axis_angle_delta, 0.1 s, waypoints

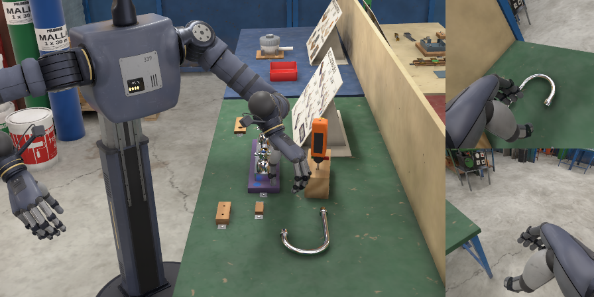R 434 -393 173, 15 47 -87, 95 -31 0, 68, tips 15 5 124, 21 88 126, 4 88 125, -13 89 122, -27 89 109. L 581 162 125, 5 -20 -98, -94 -34 2, 50, tips 15 -14 124, 21 -79 126, 4 -80 125, -13 -80 122, -28 -81 109. Base. Camera 1539 -635 838, -76 48 -43, 56 83 -6

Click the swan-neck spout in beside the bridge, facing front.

right position: 0.0 0.0 0.0; rotation: 0.59 -0.22 0.77 0.2; gripper: 6.9; thumb: 0.1 0.0 0.0; index: 0.0 0.1 0.0; middle: 0.0 0.1 0.0; ring: 0.0 0.0 0.0; little: 0.0 0.1 -0.1
left position: 2.9 1.2 -1.3; rotation: 0.37 0.12 0.92 10.2; gripper: 4.4; thumb: 0.0 -0.6 -0.1; index: 0.0 0.4 -0.1; middle: 0.0 0.3 -0.1; ring: 0.0 0.4 0.0; little: 0.0 0.2 0.0
base: 0.0 0.0 0.0
